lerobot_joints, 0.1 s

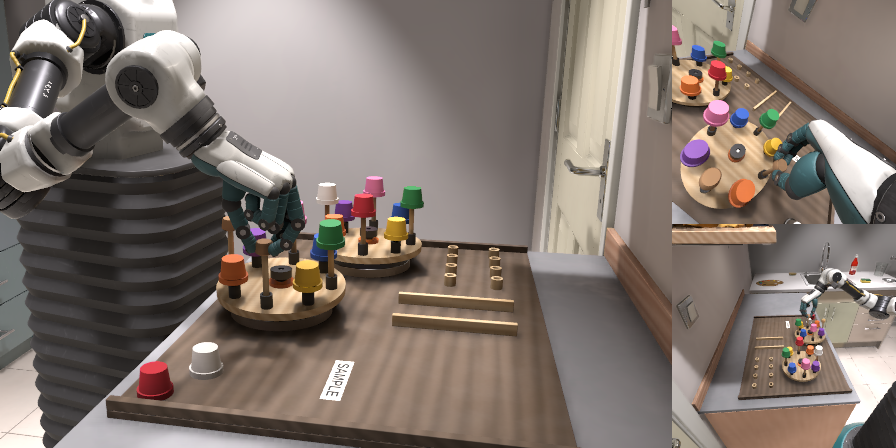R joints 30 50 95 68 -86 -8, 515 -425 125, -3 14 -99, 94 34 2, 11, tips 15 31 124, 24 57 125, 7 58 125, -10 43 56, -22 42 51. Torso joints 365. Base. Camera 866 -1086 350, -36 90 -26, 93 37 0
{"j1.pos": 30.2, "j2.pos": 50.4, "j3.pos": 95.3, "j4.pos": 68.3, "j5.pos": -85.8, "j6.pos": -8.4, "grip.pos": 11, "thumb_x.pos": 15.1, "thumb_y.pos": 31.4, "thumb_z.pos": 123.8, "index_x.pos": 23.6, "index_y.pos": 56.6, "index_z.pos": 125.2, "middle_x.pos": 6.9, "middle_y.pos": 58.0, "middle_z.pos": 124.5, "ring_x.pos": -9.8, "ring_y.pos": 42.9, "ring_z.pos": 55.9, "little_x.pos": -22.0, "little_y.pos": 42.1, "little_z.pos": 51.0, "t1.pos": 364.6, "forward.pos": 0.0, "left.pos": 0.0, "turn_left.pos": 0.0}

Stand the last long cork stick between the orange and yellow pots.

{"j1.pos": 29.4, "j2.pos": 49.6, "j3.pos": 98.6, "j4.pos": 64.6, "j5.pos": -86.6, "j6.pos": -7.4, "grip.pos": 0, "thumb_x.pos": 15.7, "thumb_y.pos": 34.0, "thumb_z.pos": 123.3, "index_x.pos": 23.2, "index_y.pos": 55.7, "index_z.pos": 124.8, "middle_x.pos": 6.9, "middle_y.pos": 57.0, "middle_z.pos": 124.1, "ring_x.pos": -9.9, "ring_y.pos": 43.2, "ring_z.pos": 55.7, "little_x.pos": -21.6, "little_y.pos": 42.1, "little_z.pos": 51.2, "t1.pos": 364.7, "forward.pos": -0.1, "left.pos": 0.0, "turn_left.pos": 0.0}
